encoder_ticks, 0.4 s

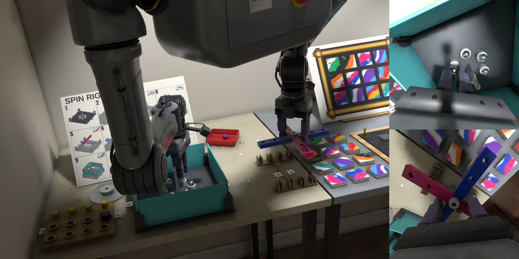R joints 55 77 -122 137 -38 -49 19, 127 -301 116, 0 0 -100, -95 -33 0, 57. L joints -3 2 -43 95 -1 -91 79, 312 -8 49, 0 0 -100, -57 82 0, 17. Torso joints 586. Base. Camera -540 500 645, 75 -51 -42, -60 -79 -11
2675,2919,663,3604,1618,1495,2263,57,2018,2075,1562,3127,2032,1008,2942,17,586,0,0,2048

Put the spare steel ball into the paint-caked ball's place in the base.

2675,2919,663,3605,1617,1495,2263,48,2020,2075,1561,3093,2035,1043,2940,0,586,0,0,2048
